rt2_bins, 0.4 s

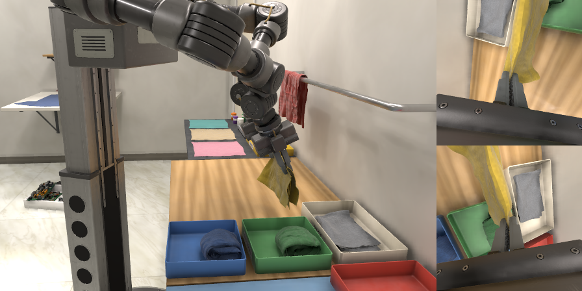R 545 -70 204, 36 24 -90, 83 35 43, 4. L 489 56 204, 42 9 -90, -83 -35 -42, 3. Base. Camera 630 -1025 537, -27 92 -28, 96 28 1

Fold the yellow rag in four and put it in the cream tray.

0 128 129 128 128 128 128 255 128 128 128 128 128 128 255 128 128 128
